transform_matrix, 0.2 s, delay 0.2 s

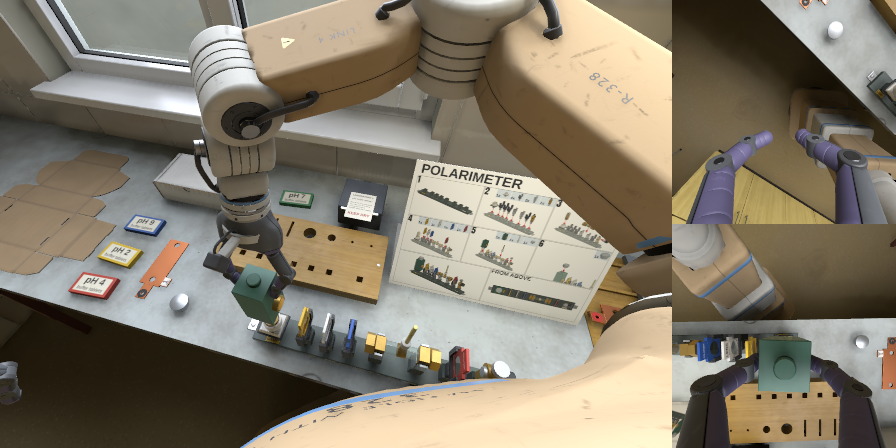R 326 13 228, -19 16 -97, 64 77 1, 46, tips 0 -31 146, 0 31 146. L 274 330 262, -1 0 -100, 11 -99 0, 26, tips 0 21 146, 0 -21 146. Base. Head -22 52. Camera 87 -26 650, 57 -23 -79, -37 -93 0
right matrix: -0.746 0.639 -0.186 0.326 0.617 0.769 0.165 0.013 0.248 0.008 -0.969 0.228; gripper: 0.046; thumb: 0.000 -0.031 0.146; index: 0.000 0.031 0.146
left matrix: 0.994 0.107 -0.010 0.274 0.107 -0.994 -0.001 0.330 -0.010 0.000 -1.000 0.262; gripper: 0.026; thumb: 0.000 0.021 0.146; index: 0.000 -0.021 0.146
base: 0.000 0.000 0.000
head: -0.380 0.902

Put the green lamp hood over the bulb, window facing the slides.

right matrix: -0.746 0.639 -0.187 0.327 0.617 0.769 0.164 0.013 0.249 0.007 -0.968 0.180; gripper: 0.031; thumb: 0.000 -0.007 0.138; index: 0.000 -0.002 0.134
left matrix: 0.994 0.107 -0.010 0.274 0.107 -0.994 0.000 0.331 -0.010 -0.001 -1.000 0.261
head: -0.379 0.903
